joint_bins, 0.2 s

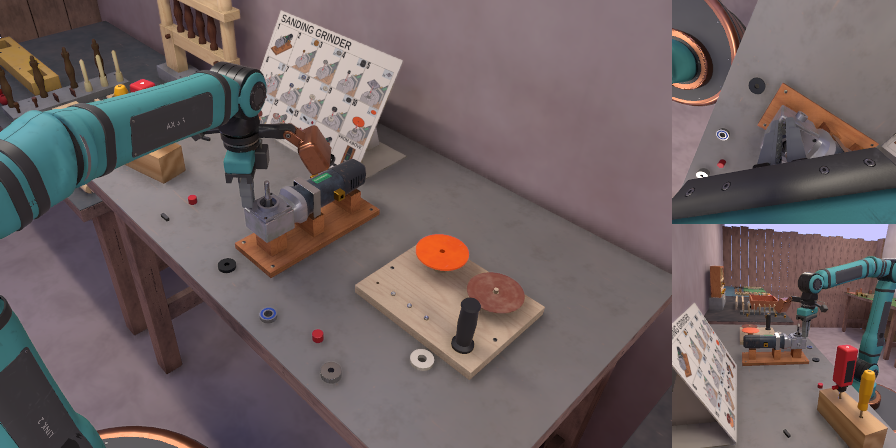R joints -52 -10 112 0 77 67, 361 390 133, 0 0 -100, 24 97 0, 8. Base. Camera 341 -538 810, 16 76 -63, 98 -20 0

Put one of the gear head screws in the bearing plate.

128 128 128 128 128 128 46 128 128 128
